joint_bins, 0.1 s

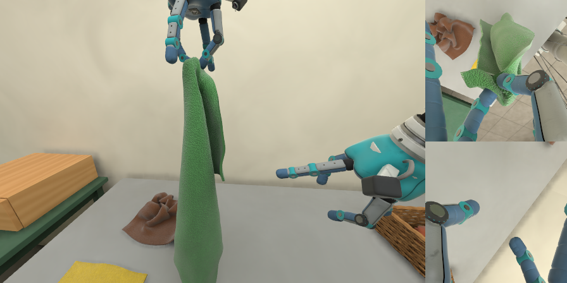R joints 39 53 -46 132 50 -79 77, 403 -170 358, 40 30 -87, 92 -12 38, 49, tips 0 -32 123, 96 0 108, 0 31 123, -94 0 110. L joints 106 36 -75 81 109 -96 145, 465 69 574, 0 1 -100, -23 -97 -1, 4, tips 0 10 120, 83 0 119, 0 -7 119, -76 0 121. Torso joints 681. Base. Head 6 20. Camera 169 9 536, 93 9 -34, 10 -99 0

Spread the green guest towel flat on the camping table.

124 122 128 131 114 124 144 104 128 129 129 128 128 128 128 128 128 128 128 128 128 128 128 127 128 128 129 0 128 128 128 128 128 128 128 128 128 128 128 128 128 128 128 128 128 128
